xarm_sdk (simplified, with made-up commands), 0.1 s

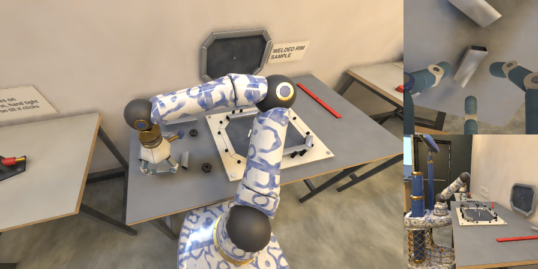R 310 206 59, 0 -1 -100, -99 15 0, 55, tips 0 -36 147, 31 18 146, -31 18 147. Base. Camera 15 133 562, 62 -15 -77, -24 -97 0
arm.set_servo_cartesian([310.3, 205.5, 59.4, -179.9, -0.6, -98.5])
arm.set_gripper_position(331)
arm.move_thumb(0.0, -36.1, 146.6)
arm.move_index(30.5, 17.9, 146.4)
arm.move_middle(-30.7, 17.9, 146.7)
base.move(0.0, 0.0, 0.0)

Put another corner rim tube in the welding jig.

arm.set_servo_cartesian([310.4, 205.6, 53.2, -179.8, -0.4, -98.6])
arm.set_gripper_position(333)
arm.move_thumb(0.0, -35.4, 146.6)
arm.move_index(30.7, 17.8, 146.5)
arm.move_middle(-30.8, 18.1, 146.6)
